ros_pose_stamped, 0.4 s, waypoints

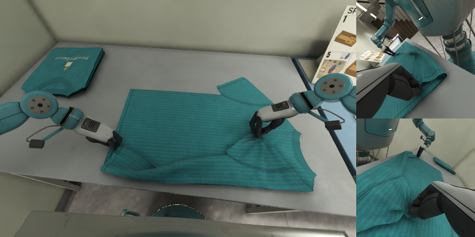R 427 -267 32, -18 2 -98, 17 99 -1, 0, tips 14 40 125, 21 46 124, 5 50 126. L 354 240 22, 0 -5 -100, 5 100 -5, 0, tips 13 -46 123, 21 -50 125, 4 -50 125. Base. Head 3 56. Camera 162 4 494, 56 3 -83, 5 -100 0
right_pose: {position: {x: 0.4271, y: -0.2667, z: 0.0324}, orientation: {x: -0.084, y: -0.993, z: -0.004, w: 0.089}}
right_gripper: {position: 0.0000}
right_thumb: {thumb_x: 0.0139, thumb_y: 0.0405, thumb_z: 0.1249}
right_index: {index_x: 0.0212, index_y: 0.0464, index_z: 0.1243}
right_middle: {middle_x: 0.0048, middle_y: 0.0505, middle_z: 0.1264}
left_pose: {position: {x: 0.3542, y: 0.2403, z: 0.0216}, orientation: {x: -0.027, y: -0.999, z: 0.025, w: 0.001}}
left_gripper: {position: 0.0000}
left_thumb: {thumb_x: 0.0130, thumb_y: -0.0458, thumb_z: 0.1231}
left_index: {index_x: 0.0212, index_y: -0.0503, index_z: 0.1253}
left_middle: {middle_x: 0.0040, middle_y: -0.0503, middle_z: 0.1250}
base: {forward: 0.0000, left: 0.0000, turn_left: 0.000}
head: {pan: 0.055, tilt: 0.978}

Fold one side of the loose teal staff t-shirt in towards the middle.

right_thumb: {thumb_x: 0.0198, thumb_y: 0.0781, thumb_z: 0.1049}
right_index: {index_x: 0.0176, index_y: 0.0247, index_z: 0.1118}
right_middle: {middle_x: 0.0050, middle_y: 0.0357, middle_z: 0.1180}
left_pose: {position: {x: 0.3543, y: 0.2396, z: 0.0236}, orientation: {x: -0.027, y: -0.999, z: 0.025, w: 0.001}}
left_thumb: {thumb_x: 0.0144, thumb_y: -0.0372, thumb_z: 0.1232}
left_index: {index_x: 0.0230, index_y: -0.0563, index_z: 0.1257}
left_middle: {middle_x: 0.0031, middle_y: -0.0565, middle_z: 0.1257}
base: {forward: 0.0002, left: -0.0001, turn_left: 0.000}
head: {pan: 0.057, tilt: 0.977}
